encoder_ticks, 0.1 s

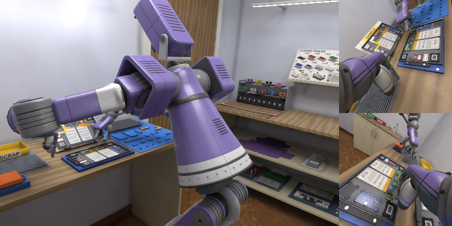R joints 80 17 -63 83 81 -68 -37, 473 76 838, -11 6 -99, 2 100 6, 0, tips 17 35 106, 18 57 108, 7 43 69, -10 41 61. L joints 58 81 -46 105 97 -45 -33, 452 335 860, -1 1 -100, -70 71 2, 0, tips 21 -44 80, 17 -47 124, 7 -43 74, -10 -40 66. Torso joints 414. Base. Camera -536 728 1316, 64 -72 -25, -74 -67 5
2962,2246,1335,2993,2974,1278,1631,0,17,35,106,18,57,108,7,43,69,-10,41,61,2703,2966,1527,3245,3150,1532,1678,0,21,-44,80,17,-47,124,7,-43,74,-10,-40,66,414,0,0,2048

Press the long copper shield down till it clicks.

2968,2163,1318,2935,2937,1302,1656,0,17,37,105,18,55,107,7,43,69,-10,41,61,2704,2965,1527,3245,3148,1532,1679,0,22,-44,80,17,-47,124,7,-43,74,-9,-41,66,414,0,0,2048
